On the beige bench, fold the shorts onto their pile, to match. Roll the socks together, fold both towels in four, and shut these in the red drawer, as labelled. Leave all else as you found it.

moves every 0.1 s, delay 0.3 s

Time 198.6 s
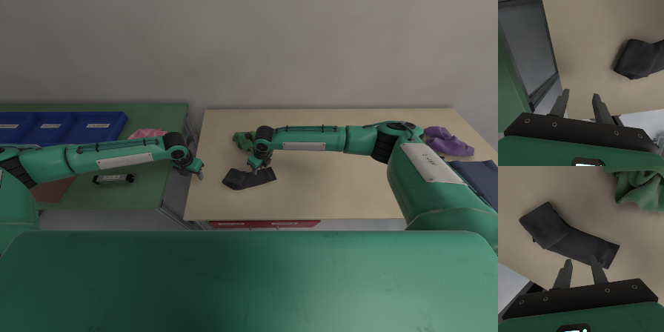C558 R510667353493600502566504575035e600588325 L440663341504600502595497468046e360581298 E500557

R514502501502483504500 L526501501502517498500
R513502501502483504500 L528501501502518498500
R512503501501482504500e509497496 L529501501502517498500
R511504501501482504497e508496497 L530501501502517498497
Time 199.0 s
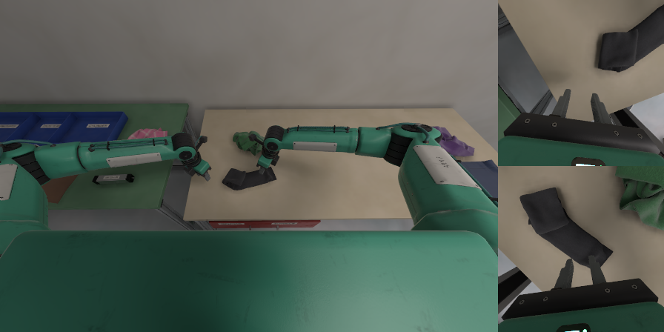C558 R516668354487599500544505590031e607587322 L449664342508600503583495444040e365583303 E500557

R509504500502483504500 L531502501502518498500
R508504500502483504500 L531502501502518498500e523503518
R506504500502483504500 L532502502502517497500e523502517
R504505499501483503500 L532503502502517497500
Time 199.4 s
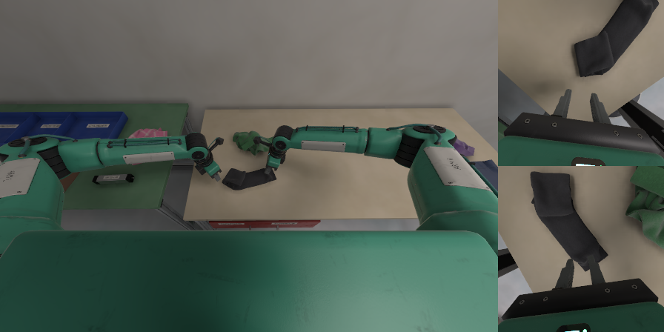C558 R521670355481598498518505598028e612585319 L462665343512599503565495424037e372585309 E500557

R501507499501485503500 L532505502503517497500
R498511498501488504500 L534507502503517496497
R495519498501491504500 L538513504504517496500
R492526497501494504500 L541518505504516495500
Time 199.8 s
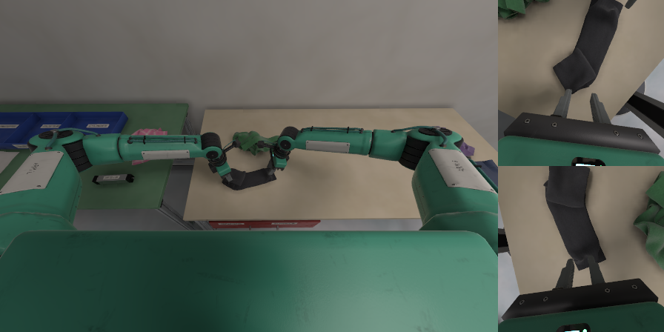C558 R524672355477597495491503600028e614586317 L476666345516599502542495409037e382587317 E500557

R492523498501496503500 L535517505503513495500e528511509
R495516499501498502500 L524512503503508497500
R497508498 L512505501502504498500
R498502498
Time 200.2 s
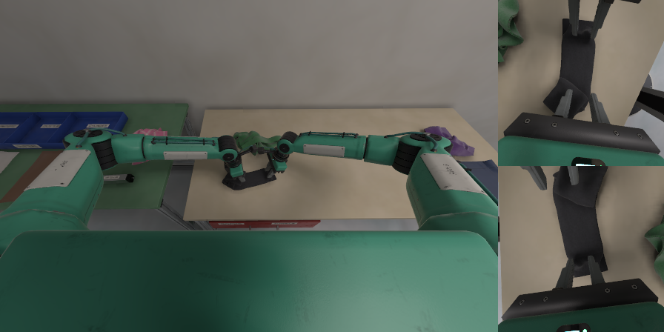C558 R522680355472596492476501597028e612591317 L492672347522597502517498401034e395592322 E500557

hold
hold
hold
hold
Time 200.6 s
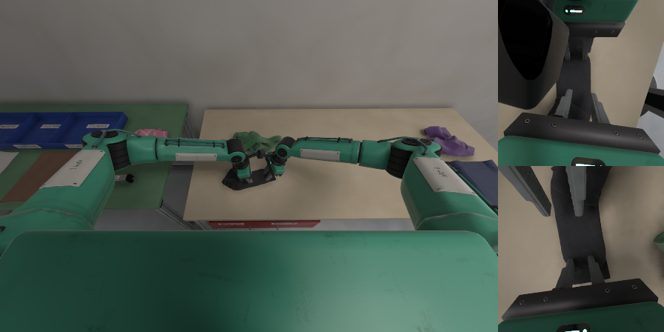C558 R520685354470595492474500597028e610594316 L499676348526597502508500400034e400594323 E500557

L499499499
R499500500 L498499499
hold
hold
R500499499
